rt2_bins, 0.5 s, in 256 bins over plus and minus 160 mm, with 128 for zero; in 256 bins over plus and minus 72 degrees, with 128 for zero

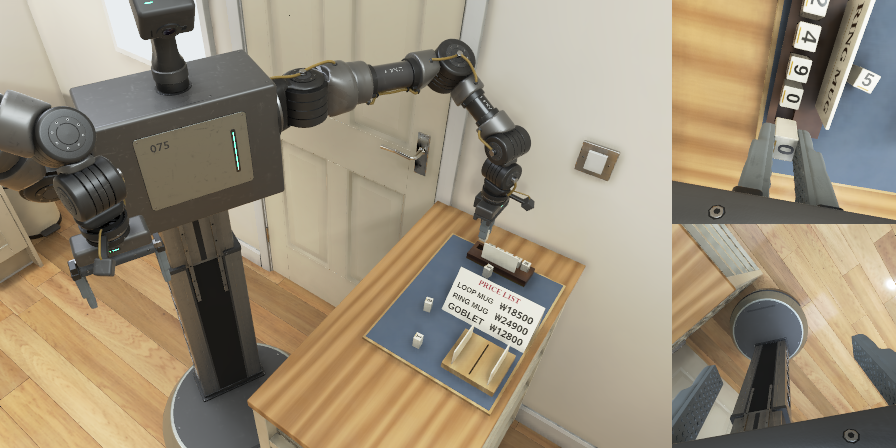R 335 -192 432, 0 0 -100, 0 -100 0, 110. L 262 695 92, -1 0 -100, 39 -92 0, 17. Base. Camera 1027 -174 1129, -65 35 -68, 47 88 0

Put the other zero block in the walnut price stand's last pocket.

0 128 128 128 128 128 128 0 128 128 111 128 128 128 255 128 128 128
